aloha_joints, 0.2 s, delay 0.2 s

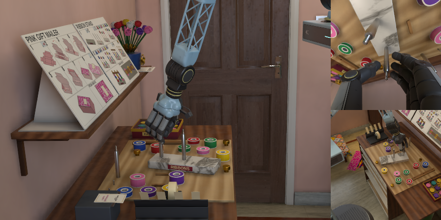R joints -21 66 -20 102 -28 1 -5, 758 -14 141, 28 -25 -93, 69 73 1, 27, tips 0 -26 176, 30 24 178, 0 24 178, -30 24 178. Torso joints 860. Camera 800 1702 680, -3 -97 -25, -100 5 -4
[-0.363, 1.152, -0.342, 1.780, -0.480, 0.012, -0.080, 0.18, 0.000, -0.026, 0.176, 0.030, 0.024, 0.178, 0.000, 0.024, 0.178, -0.030, 0.024, 0.178, 0.860]

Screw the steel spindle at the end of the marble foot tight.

[-0.062, 1.100, -0.049, 1.733, -0.587, 0.135, -0.384, 0.18, 0.000, -0.027, 0.176, 0.030, 0.024, 0.178, 0.000, 0.025, 0.178, -0.030, 0.024, 0.178, 0.860]
